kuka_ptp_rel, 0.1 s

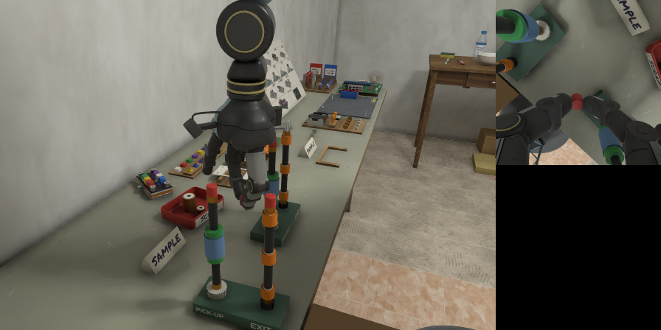R joints -42 56 -4 112 11 11 59, 517 361 166, 3 0 -100, 86 -50 3, 10, tips 0 -19 176, 30 108 169, 0 14 178, -30 110 169. Torso joints 778. Camera 180 830 499, 51 -74 -43, -82 -57 0

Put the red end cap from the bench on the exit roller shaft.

PTP_REL {A1 0.62, A2 -2.46, A3 -0.28, A4 1.52, A5 -0.31, A6 0.94, A7 -0.61}
GRIP(0.0)
SET_index({index_x 0.0, index_y -3.0, index_z 1.6})
